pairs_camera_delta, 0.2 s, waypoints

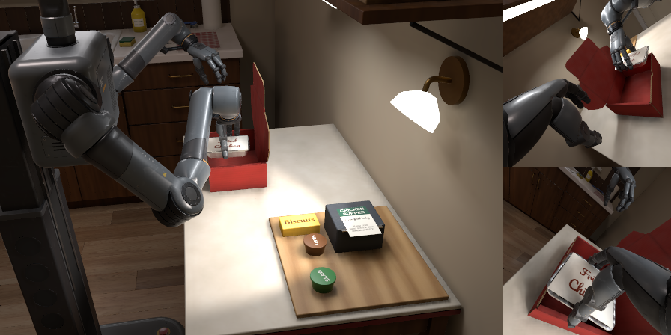R -79 -70 1429, 2 85 53, -3 -53 85, 96, tips 17 -12 122, 29 106 124, 6 100 125, -17 101 121. L -136 -312 1651, 35 86 38, -72 -1 70, 62, tips 17 -8 124, 27 -86 125, 6 -86 125, -13 -40 67. Base. Camera 770, -3 -87 -49

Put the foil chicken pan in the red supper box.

R: position x=+0 y=-24 z=+46 rotation rx=+0.6 ry=-2.1 rz=-1.5 grip=-14 thumb thumb_x=+0 thumb_y=+18 thumb_z=+5 index index_x=+0 index_y=-11 index_z=+3 middle middle_x=+0 middle_y=-4 middle_z=-1 ring ring_x=+0 ring_y=-3 ring_z=+1 | L: position x=+0 y=+0 z=+0 rotation rx=-0.1 ry=+0.0 rz=+0.0 grip=+1 thumb thumb_x=+0 thumb_y=+0 thumb_z=+0 index index_x=+0 index_y=+0 index_z=+0 middle middle_x=+0 middle_y=+0 middle_z=+0 ring ring_x=+0 ring_y=+0 ring_z=+0 | base forward=+0 left=+0 turn_left=+0.0
